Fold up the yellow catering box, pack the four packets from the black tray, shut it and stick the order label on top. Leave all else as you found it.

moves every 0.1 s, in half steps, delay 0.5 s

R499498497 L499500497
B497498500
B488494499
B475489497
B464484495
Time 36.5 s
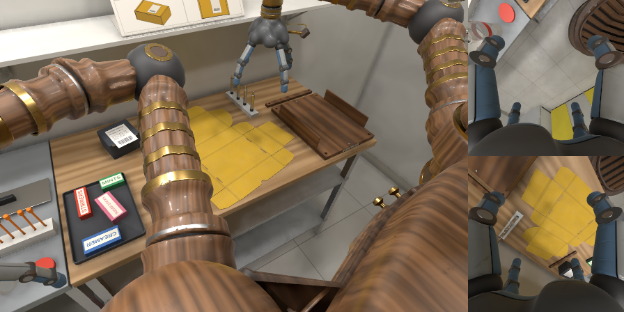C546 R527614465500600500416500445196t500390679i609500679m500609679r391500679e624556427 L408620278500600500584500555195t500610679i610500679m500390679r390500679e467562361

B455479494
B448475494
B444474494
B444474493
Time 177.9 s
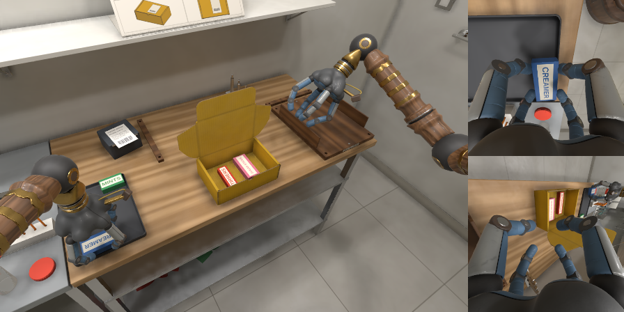C546 R561640443439570464421450536064t500458679i542500679m500542679r458500678e664632393 L413673340500600500597500475068t500543678i545497678m501456678r455501678e416579237

Li487506496m497508498
L515482509500504500500
L540456526500516500500
L560448540500526500500i487508496r510496497
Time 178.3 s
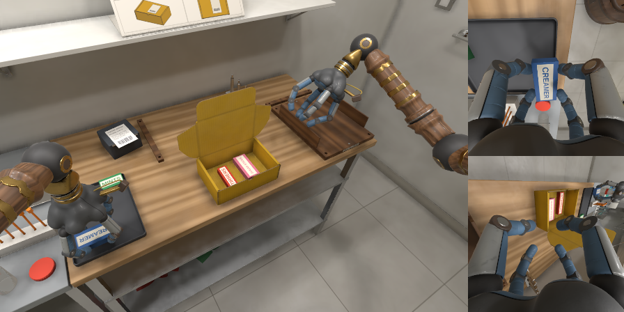C546 R561640443439570464421450536064t500458679i542500679m500542679r458500678e664632393 L413669340500600500597500475067t500543678i545497678m501456678r455502678e416578237

L569460548500528500500e499480560
L571478549500528500500e501486561
L573486553500530500500e503494565
L575490554500532500500e505500570
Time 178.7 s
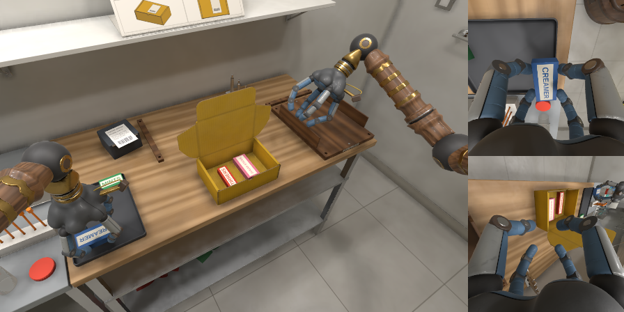C546 R561640443439571464421450536064t500458679i542500679m500542679r458500678e664632393 L415666341500600500596500473067t500543678i545497679m501456678r455501678e416576239

L578492553500534500500i487508496m495508498e508502572
L578492553500534500500e512506574
L577492555501534498500e516502579
Re495502504 L578498553501532498500e518504579
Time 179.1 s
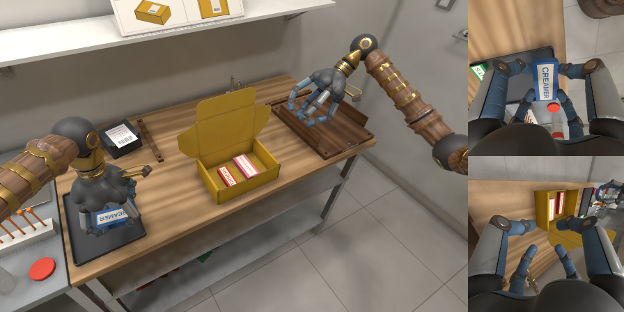C546 R561640443439570464421450536064t500458679i542500679m500542679r458500678e664631392 L430659352500600500588500453067t500543678i545498679m502456678r455501678e416573251

L577494555502532501500i487509495m495508497e522504581
L578494553502532501500e525504580
L576492552501532498500e527502576
L576496552501532498500e532508579
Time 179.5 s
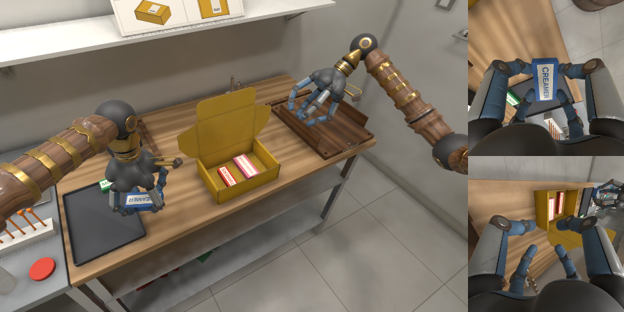C546 R561640443439570464421450536064t500458679i542500679m500542679r458500678e664631392 L446658364500600500573500432067t500543678i545498679m502456678r455501678e418573267

L575492554502532501500e534504576
L576496552502532501500e539502579
L576498552500534500500e543506579
L576500552501534498500m494507498r509496497e545506576
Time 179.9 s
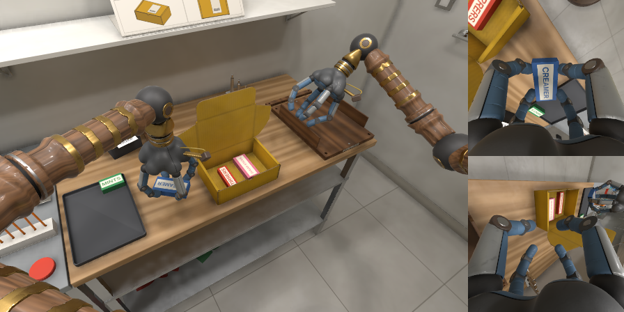C546 R561640443439571464421450536064t500458679i542500679m500542679r458500678e664632393 L463657377500600500554500416067t500544678i545499679m502456678r455501678e423573283

L575498554501534498500
L573500553503536499500
L574502551502536501500
L573504550502536501500e560510568
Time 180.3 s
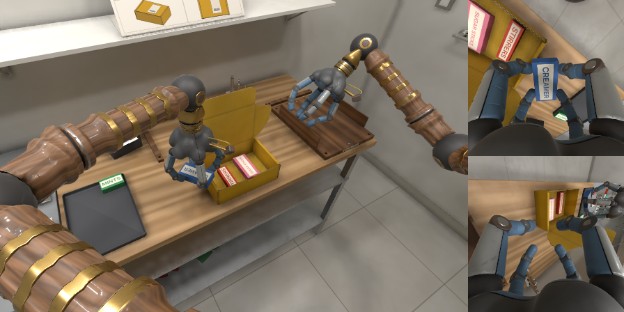C546 R561640443439570464421450536064t500458679i542500679m500542679r458500678e664632393 L482657391500600499528500404067t500544678i545499679m502456678r455501678e432573300

L573506550503534499500e560506564
L566510546503530499500e558506558
L553514536500522500500
L538524525501514498500
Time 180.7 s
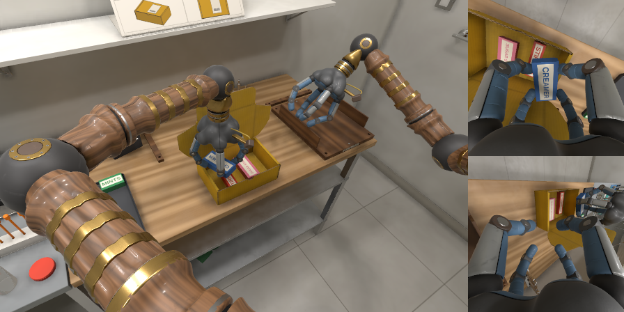C546 R562640443439570464421450536064t500458679i542500679m500542679r458500678e664632393 L498657403500600500501500400067t500544678i545499679m501456678r455501678e442575315

L525550513503506499500m493507498
L514562504
L506558501e519534511
L501544498e514522508
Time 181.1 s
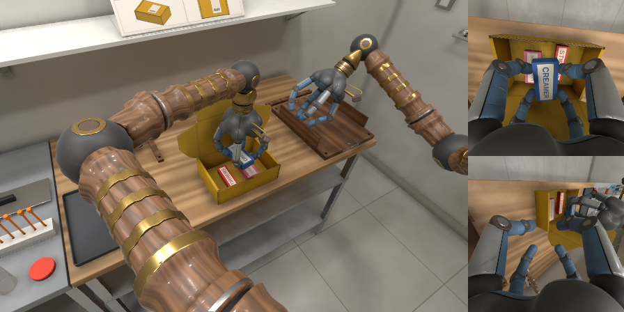C546 R562640443439570464421450536064t500458679i542500679m500542679r458500678e664632393 L511659413500600500480500402067t500544678i545499679m501456678r455501678e455576328

L501530498
L499518497t501492497m494508497r509494497
hold
hold
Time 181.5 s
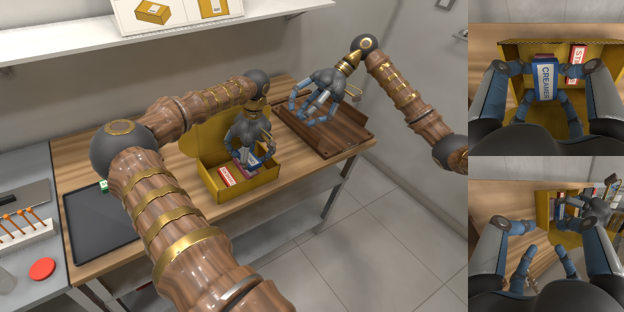C546 R561640443439570464421450536064t500458679i542500679m500542679r458500678e664632393 L516672416500600500476500403068t500544678i545498678m501456678r456502678e459583331

hold
Lt500496499i494504498m497504499r504497499
L498502496t500499500i500500501m500500501r500500501
L498500496t500501500i501500500m500499500r499500500
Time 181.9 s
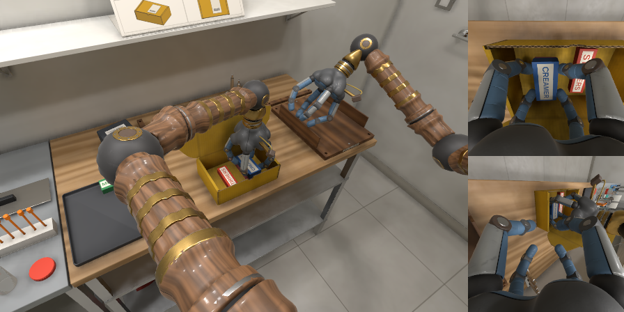C546 R562640443439570464421450536064t500458679i542500679m500542679r458500678e664632393 L517676416500600500476500403068t500544678i544498678m501456678r456502677e460585331

L499494497t500502500i501501500m499498500r498500500
L498462496t500503500i502501500m499498500r498499500
L495428492t500503500i502501500m499497500r497499500e495464501
L481422484500498500500t500510500i509502500m499491500r490498500e484456492
L469440477t500514500i514502500m499487500r486498501
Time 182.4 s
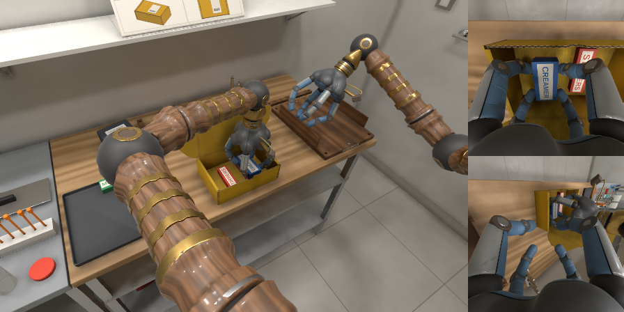C546 R562640443439570464421450536064t500458679i542500679m500542679r458500678e664632393 L517676416500600500476500403070t500544678i546497679m502455678r455503678e459585331

L456464469500492500500t500511500i512502500m499488500
L448482467500482500500
L444492462498474499500i502500500
L441492458498470499500e463498461
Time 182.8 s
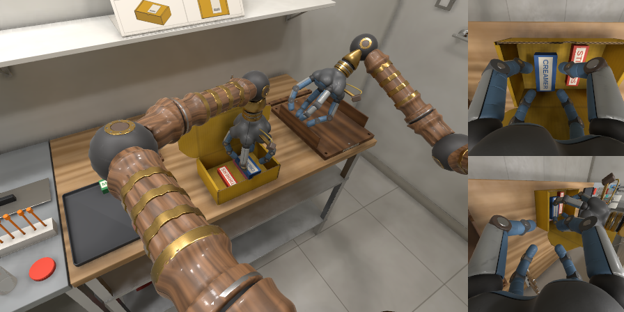C546 R562640443439570464421450536064t500458679i542500679m500542679r458500678e664632393 L515664415500600501477500403079t500549678i549498679m501451678r451502678e457578329

L438492456500466500500e459494455
L438494456500464500500e460496453
L438498456498462499500e464498455
L438496459498462499500m500500501
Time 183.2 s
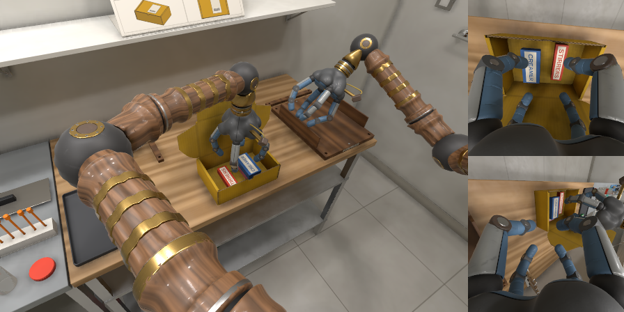C546 R561640443439570464421450536064t500458679i542500679m500542679r458500678e664632393 L504659408500600500489500401101t500560678i561500679m500440678r440500679e447576321

L437496458500464500500
L435498457500464500500
L433500456498464499500m500499500e470498449
L431498456498464499500
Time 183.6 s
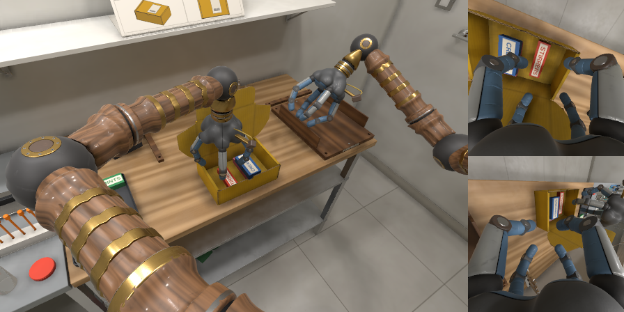C546 R562640443439570464421450536064t500458679i542500679m500542679r458500678e664632392 L491658399500600501516500401101t500560678i561500679m500439678r440500679e438574309

L428498457500466500500
L425500458500466500500
L424500459499466502500e479500450
L424500464497466501500e484496460
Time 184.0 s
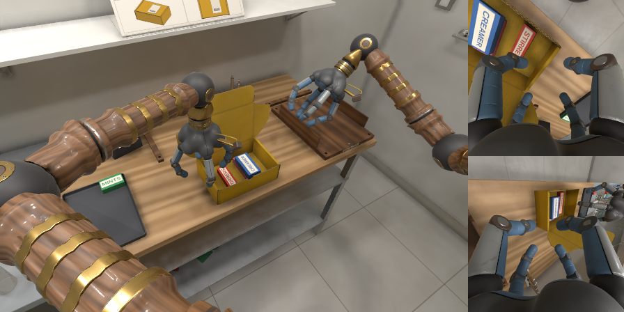C546 R561640443439570464421450536064t500458679i542500679m500542679r458500678e664632393 L477658390500600501543500410101t500560678i561500679m500440679r440500679e430574297

L428500469500468500500m500501500e486500461
L428502473500470500500e488506462
L427502482500472500500e492506474
L423504492500472500500e496504484
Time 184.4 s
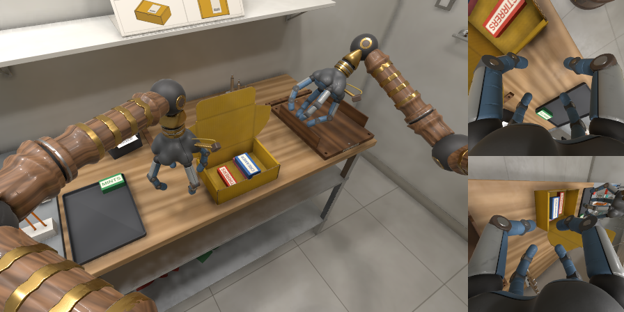C546 R561640443439570464421450536064t500458679i542500679m500542679r458500678e664632393 L461658381500600501565500424102t500560678i561500679m500439679r440500679e424574284

L421506504499472502500e501506503
L416506515499474502500e504510512
L412508527500476500500e509512528
L406504537502476501500e513510540
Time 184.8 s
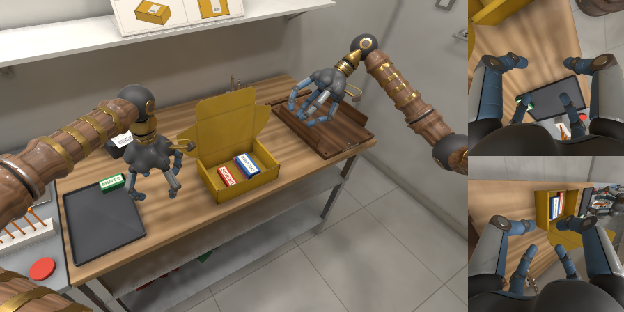C546 R561640443439570464421450536064t500458679i542500679m500542679r458500678e664632393 L444658376501600500581500441101t500560678i561500679m500439679r440500679e421574275

L409508543501476503500e519514553
L410508549501478503500e526512569
L415508552501482503500e533514573
L424506553502484504500e538514581
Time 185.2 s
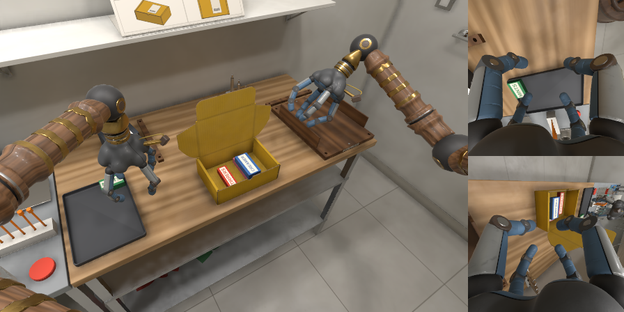C546 R561640443439571464421450536064t500458679i542500679m500542679r458500678e664632393 L423660381501600500592499461101t500560678i561500679m500439679r440500679e421575276

L450504538502490504500e532510563
L480500514502496504500
hold
hold
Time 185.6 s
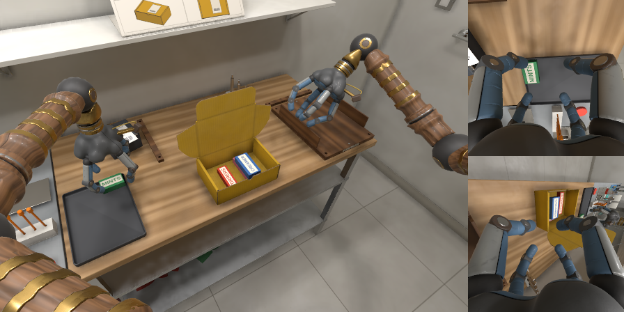C546 R561640443439571464421450536064t500458679i542500679m500542679r458500678e664632393 L403663391501600499597498476101t500560678i561500679m500439679r440500679e426578288

L501520498i499500500m500501500r501500500
L498542499500498500500t500496500i495500500m500505500r505500500
L498552499
L498548499t500496500i495500500m500505500r505500500
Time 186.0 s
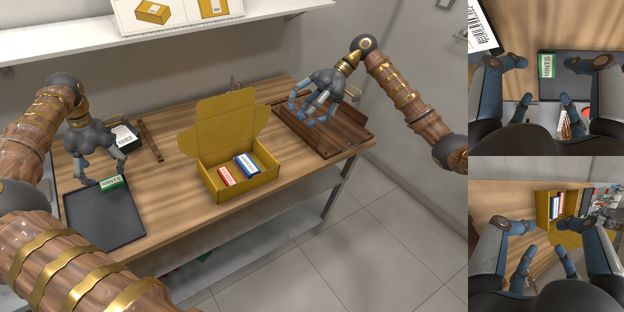C546 R561640443439570464421450536064t500458679i542500679m500542679r458500678e664632393 L399663395500600500598500480101t500560678i561500679m500439679r440500679e429579295

L499548497t500496500i495500500m500506500r505500500
L499540497t500496500i495500500m500505500r505500500
L501528498t500496500i495500500m500505500r505500500e514514523
L500514500t500496500i495500500m500505500r504500500
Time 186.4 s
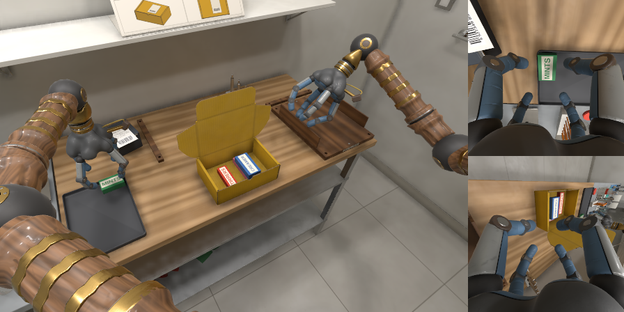C546 R561640443439570464421450536064t500458679i542500679m500542679r458500678e664632393 L398671395500600500598500480095t500558678i558500679m500443679r443500679e430583296

L500510500t500501500i495500500m500505500r504500500
L501514498i495500500m500505500r504500500
L501510498i495500500m500505500r504500500
L501500498i495500500m500501500r505500500
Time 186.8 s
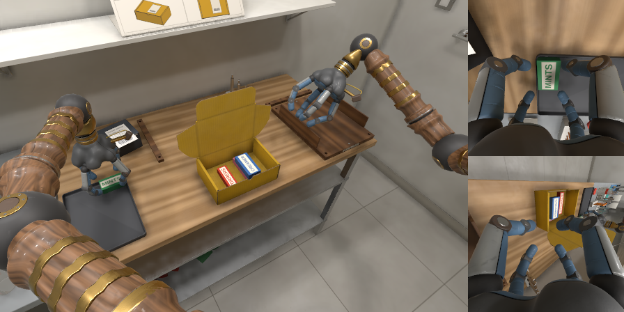C546 R561640443439570464421450536064t500458679i542500679m500542679r458500678e664632393 L398680395500600500598500480085t500553678i552500679m500448679r449500679e432588298

L501484498i495500500r499500500
L501466498i495500500m499499500
L502438497i495500500
L502424497i495500500
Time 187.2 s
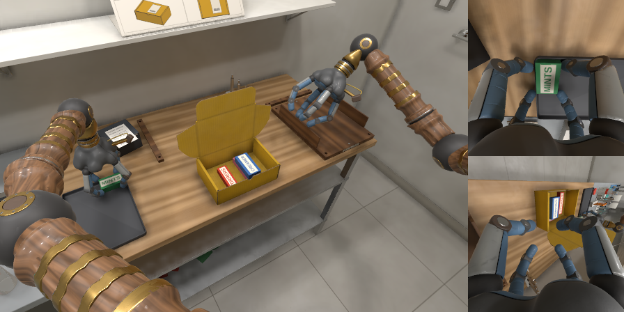C546 R561640443439570464421450536064t500458679i542500679m500542679r458500678e664632393 L397683395500600500598500480081t500554678i546500679m500453679r452500679e433589299

L499446497t500501500i495500500
L501480498i495500500
L501498498i495500500
Li495500500
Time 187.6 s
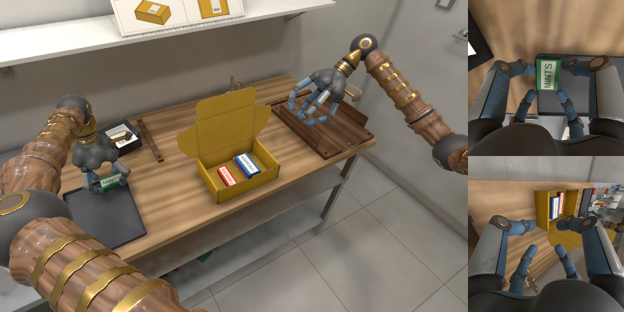C546 R561640443439570464421450536064t500458679i542500679m500542679r458500678e664632393 L398676396500600500598500480081t500554678i541500679m500453679r452501679e431586297

Li495500500
Li495500500
Li495500500
Li495500500
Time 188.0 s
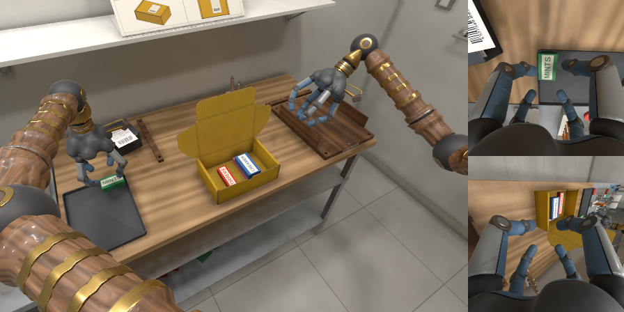C546 R561640443439570464421450536064t500458679i542500679m500542679r458500678e664632393 L397669396500600500598500480082t500555678i534500679m500453679r451501679e430583297

Li495500500
Li495500500
Li494500500
Li494500499
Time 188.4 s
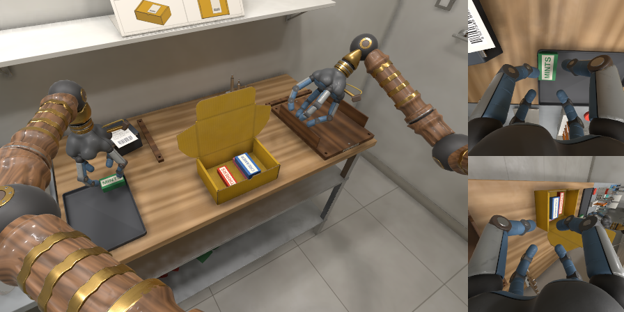C546 R561640443439570464421450536064t500458679i542500679m500542679r458500678e664632393 L397669396500600500598500480082t500555678i529500679m500453679r451501679e430583297

Li494500499
Li494500500
hold
Li495500500
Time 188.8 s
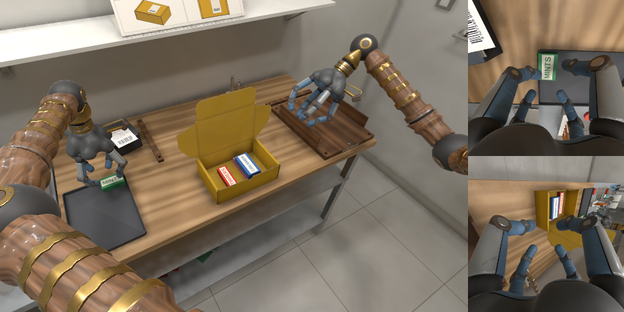C546 R561640443439570464421450536064t500458679i542500679m500542679r458500678e664632393 L397669396500600500598500480082t500555678i524500679m500453679r451501679e430583297

Li494500499
Li494500500
Li495500500
Li495500500
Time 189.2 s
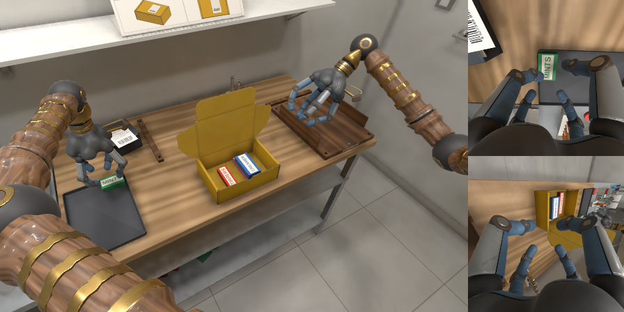C546 R561640443439570464421450536064t500458679i542500679m500542679r458500678e664632393 L397669396500600500598500480082t500555678i517500679m500453679r451501679e430583297

Li498500499m500502499r501499500
Lt500496500i495500497m500507498r506499499
Lt500499501i498500500m500502500r502500500
Lt500496500i498500501m500504500r505500500
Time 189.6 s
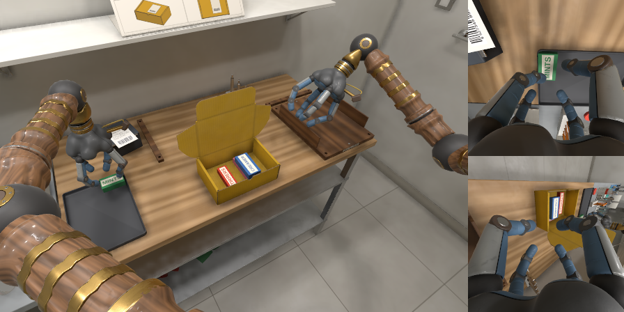C546 R561640443439570464421450536064t500458679i542500679m500542679r458500678e664632393 L397669396500600500598500480082t500555678i511500679m500453679r451501679e430583297

L520482491500506500500t500496500m500503500r504500500e497486493
L551454481500516500500t500495500m500504500e483470474
L573446471500524500500t500495500m500504500r504500500e478470459
L581460467500528500500t500495500m500504500r504500500e481482461
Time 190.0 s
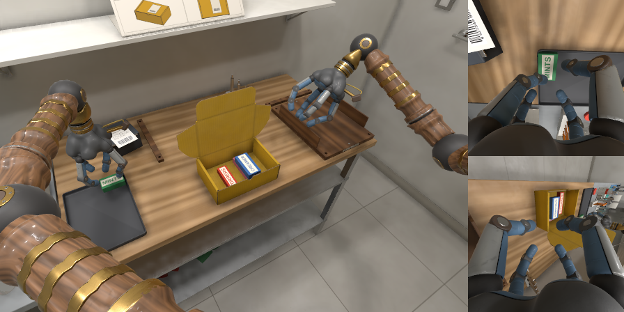C546 R561640443439570464421450536064t500458679i542500679m500542679r458500678e664632393 L397669396500600500598500480077t500553679i507500678m500457678r454500678e430583297

L585478460499528497500t500495500m500504500r504500500e484490465
L589486456499526497500t500495500m500504500r504500500e485492463
L592492450499526497500t500495500m500504500r504500500e485496459
L595492450499528497500t500495500m500504500r504500500e488500465
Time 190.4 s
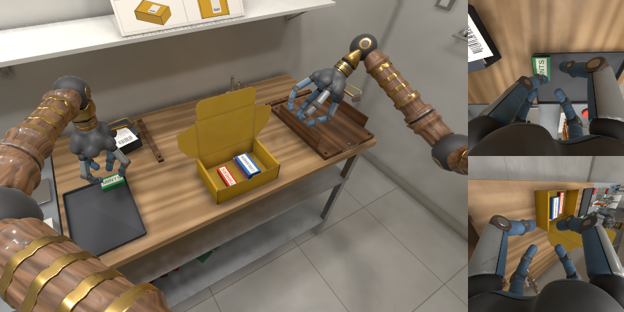C546 R561640443439570464421450536064t500458679i542500679m500542679r458500678e664632393 L409661391499600500595501468067t500547679i506500679m500461678r459500679e426577289

L592494455498530499500t500495500m500504500r504500500e493500480
L589494464498530499500t500495500m500504500r504500500e498500492
L580496483499530497500t500495500m500504500r504500500e502502508
L571496503499530497500t500495500m500504500r504500500e509502528
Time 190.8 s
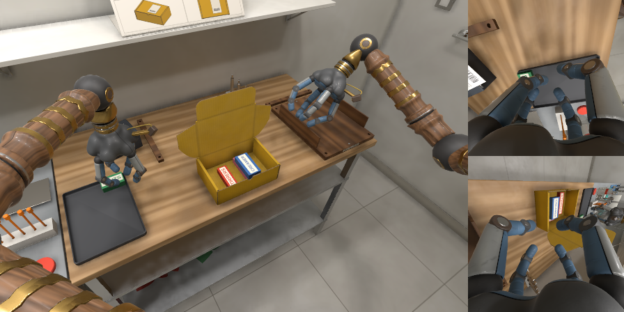C546 R561640443439570464421450536064t500458679i542500679m500542679r458500678e664632393 L428658382499600501586501449056t500541679i506500679m500465678r464500679e422574279

L565496516498530499500t500495500m500504500r504500500e513504540
L564494522498532499500t500495500m500504500r504500500e516502547
L563498524498532499500t500495500m500504500r505500500e519504551
L561496527501532498500t500495500m500505500r505500500e520502552
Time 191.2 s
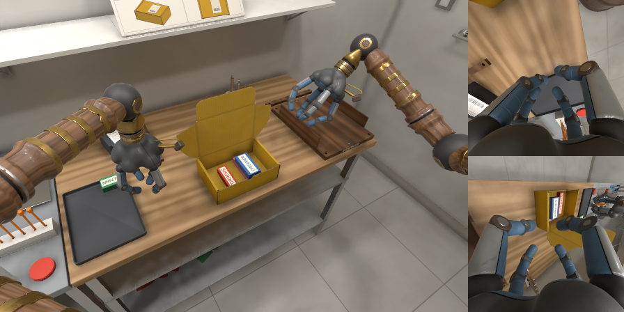C546 R561640443439570464421450536064t500458679i542500679m500542679r458500678e664632393 L444657376499600501574501433046t500536679i506500679m500469679r468500679e420573275

L559496526501534498500t500495500m500505500r505500500e519500546
L559496526500534500500t500495500m500505500r505500500
L560496529500534500500t500495500m500505500r505500500
L557496529501532498500t500495500m500505500r505500500
